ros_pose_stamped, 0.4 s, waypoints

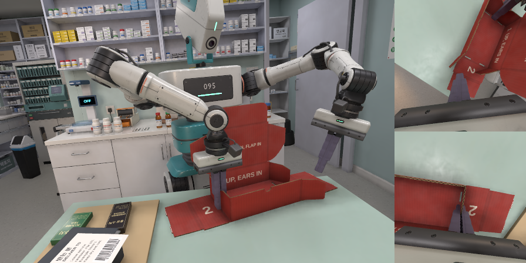R 412 -100 875, -4 0 -100, -1 -100 0, 3. L 478 205 948, -18 -23 -96, -81 -52 28, 0. Base. Camera 938 -318 1242, -92 29 -24, 32 94 -9
right_pose: {position: {x: 0.4125, y: -0.0998, z: 0.8752}, orientation: {x: 1.000, y: -0.005, z: -0.018, w: 0.000}}
right_gripper: {position: 0.0026}
left_pose: {position: {x: 0.4779, y: 0.2051, z: 0.9476}, orientation: {x: 0.871, y: -0.469, z: -0.028, w: 0.145}}
left_gripper: {position: 0.0000}
base: {forward: 0.0000, left: 0.0000, turn_left: 0.000}

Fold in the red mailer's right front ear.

right_pose: {position: {x: 0.4127, y: -0.1008, z: 0.8643}, orientation: {x: 1.000, y: -0.004, z: -0.026, w: 0.001}}
right_gripper: {position: 0.0000}
left_pose: {position: {x: 0.5032, y: 0.2245, z: 0.9160}, orientation: {x: 0.992, y: -0.071, z: -0.094, w: 0.049}}
left_gripper: {position: 0.0004}
base: {forward: -0.0002, left: 0.0000, turn_left: 0.000}
